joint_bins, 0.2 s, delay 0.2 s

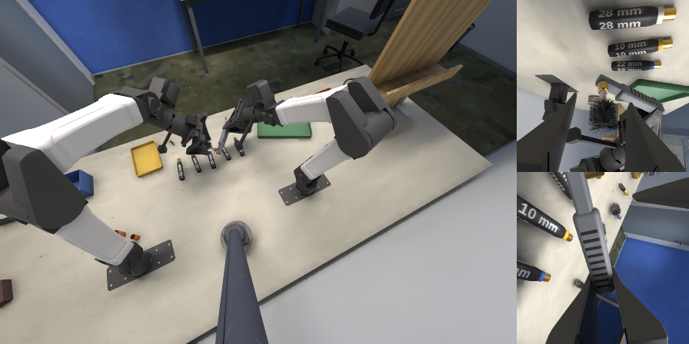R joints 14 -15 146 -6 68 60, 368 -118 102, 64 55 -53, 21 53 82, 21. L joints 41 15 94 51 49 -65, 310 -24 120, -23 -67 -70, 92 -38 6, 58. Camera -102 -28 626, 42 -20 -88, -43 -90 0

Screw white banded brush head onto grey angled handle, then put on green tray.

128 128 128 128 128 128 55 127 128 129 119 140 211 198
